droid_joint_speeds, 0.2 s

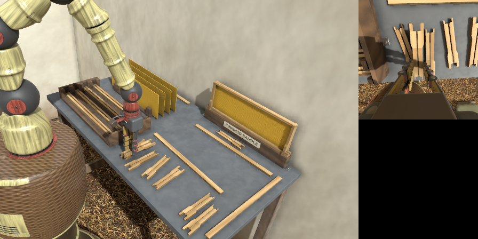R joints 61 -3 48 112 0 23 -23, 212 -327 56, 0 0 -100, -62 -79 0, 26. Torso joints 268. Base. Camera -699 -638 895, 81 11 -58, 19 -98 8

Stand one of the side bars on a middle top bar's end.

[-0.05, -0.20, -0.20, 0.10, -0.06, 0.35, 0.06, 0.87, 0.000, 0.000, 0.000, 0.00]
